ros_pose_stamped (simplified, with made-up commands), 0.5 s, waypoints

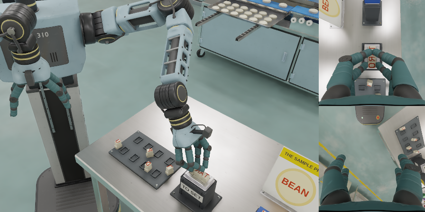R 411 27 316, 0 0 -100, 0 100 0, 112, tips 19 -66 131, 19 66 131, -19 66 131, -19 -66 131. L 574 417 143, 42 28 -87, 55 -84 0, 0, tips 19 8 129, 19 -6 128, -19 -15 131, -19 16 131. Base. Camera 1083 154 813, -75 21 -63, 26 97 2
right_pose: {position: {x: 0.4111, y: 0.0270, z: 0.3156}, orientation: {x: 0.000, y: -1.000, z: 0.001, w: 0.001}}
right_gripper: {position: 0.1117}
right_thumb: {thumb_x: 0.0186, thumb_y: -0.0658, thumb_z: 0.1312}
right_index: {index_x: 0.0186, index_y: 0.0657, index_z: 0.1312}
right_middle: {middle_x: -0.0186, middle_y: 0.0657, middle_z: 0.1312}
right_ring: {ring_x: -0.0186, ring_y: -0.0657, ring_z: 0.1312}
left_pose: {position: {x: 0.5740, y: 0.4175, z: 0.1429}, orientation: {x: -0.926, y: -0.275, z: -0.248, w: 0.076}}
left_gripper: {position: 0.0000}
left_thumb: {thumb_x: 0.0186, thumb_y: 0.0079, thumb_z: 0.1292}
left_index: {index_x: 0.0186, index_y: -0.0061, index_z: 0.1282}
left_middle: {middle_x: -0.0186, middle_y: -0.0153, middle_z: 0.1309}
left_ring: {ring_x: -0.0186, ring_y: 0.0155, ring_z: 0.1308}
base: {forward: 0.0000, left: 0.0000, turn_left: 0.000}

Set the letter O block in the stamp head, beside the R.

right_pose: {position: {x: 0.4109, y: 0.0270, z: 0.3157}, orientation: {x: 0.000, y: -1.000, z: 0.001, w: 0.001}}
left_pose: {position: {x: 0.5748, y: 0.4184, z: 0.1315}, orientation: {x: -0.926, y: -0.275, z: -0.248, w: 0.076}}
left_gripper: {position: 0.0011}
left_thumb: {thumb_x: 0.0186, thumb_y: 0.0099, thumb_z: 0.1302}
left_index: {index_x: 0.0186, index_y: -0.0072, index_z: 0.1283}
left_middle: {middle_x: -0.0186, middle_y: -0.0093, middle_z: 0.1286}
left_ring: {ring_x: -0.0186, ring_y: 0.0097, ring_z: 0.1289}
base: {forward: -0.0001, left: -0.0001, turn_left: 0.000}
